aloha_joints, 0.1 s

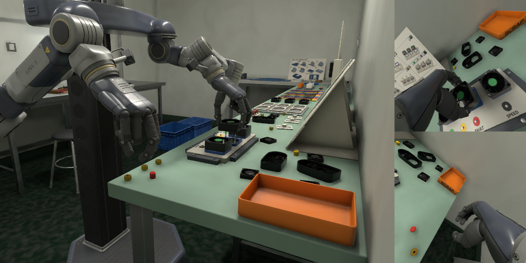R joints 84 61 -61 104 61 -86 4, 450 -416 100, 0 0 -100, 100 0 0, 23, tips 15 28 124, 24 66 126, 6 66 125, -10 40 66, -22 39 59. L joints 9 75 -78 97 38 -98 78, 487 -32 80, 0 0 -100, -100 -1 0, 55, tips 15 -12 124, 23 -82 125, 6 -82 125, -10 -43 56, -22 -42 51. Torso joints 476. Base. Camera 775 -791 267, -45 85 -26, 88 47 0
[0.158, 1.301, -1.356, 1.690, 0.668, -1.705, 1.356, 0.57, 0.015, -0.012, 0.124, 0.023, -0.082, 0.125, 0.006, -0.082, 0.125, -0.010, -0.043, 0.056, -0.022, -0.042, 0.051, 1.470, 1.056, -1.059, 1.823, 1.065, -1.493, 0.067, 0.24, 0.015, 0.028, 0.124, 0.024, 0.066, 0.126, 0.006, 0.066, 0.125, -0.010, 0.040, 0.066, -0.022, 0.039, 0.059, 0.476, 0.000, 0.000, 0.000]

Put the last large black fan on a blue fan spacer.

[0.159, 1.297, -1.360, 1.690, 0.664, -1.701, 1.356, 0.42, 0.017, -0.035, 0.120, 0.023, -0.070, 0.124, 0.006, -0.070, 0.123, -0.010, -0.043, 0.056, -0.022, -0.042, 0.051, 1.470, 1.056, -1.059, 1.823, 1.065, -1.493, 0.067, 0.24, 0.015, 0.028, 0.124, 0.024, 0.066, 0.125, 0.006, 0.066, 0.125, -0.010, 0.040, 0.066, -0.021, 0.039, 0.060, 0.476, 0.000, 0.000, 0.000]
